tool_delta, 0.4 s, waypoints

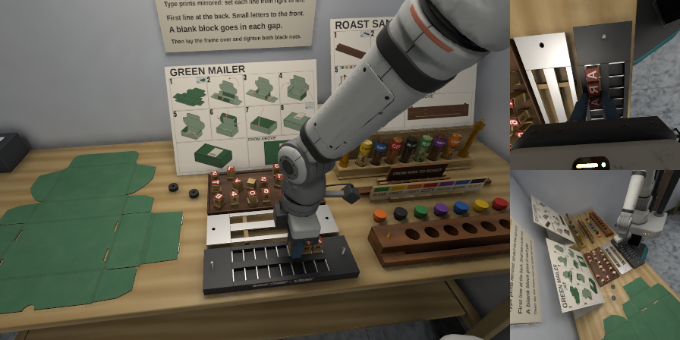R 75 481 342, 0 100 0, 11 0 -99, 27. Base. Camera 521, -1 63 77, 100 1 0

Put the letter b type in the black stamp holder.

R499499482500500500500 B500500500
